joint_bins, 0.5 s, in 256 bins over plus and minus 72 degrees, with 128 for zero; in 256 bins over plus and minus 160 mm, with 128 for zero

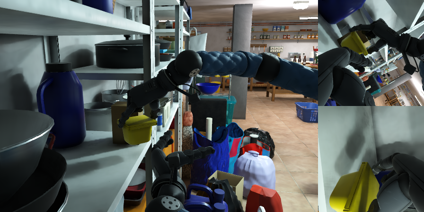R joints 115 18 -103 64 69 -60 10, 731 -154 108, 35 -46 -82, 83 55 4, 58, tips 15 -4 124, 28 97 125, 6 44 66, -13 41 58. L joints 59 13 -34 65 126 -62 21, 577 -10 93, -56 -81 17, -82 57 0, 96, tips 17 13 122, 29 -106 123, 6 -107 125, -13 -40 67. Torso joints 381. Camera 542 595 321, 16 -96 -22, -99 -16 -1

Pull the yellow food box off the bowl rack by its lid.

144 149 128 182 128 116 149 116 129 128 128 128 128 128 128 128 127 128 128 128 128 128 128 128 128 128 128 255 128 128 128 128 128 128 128 128 128 128 128 128 128
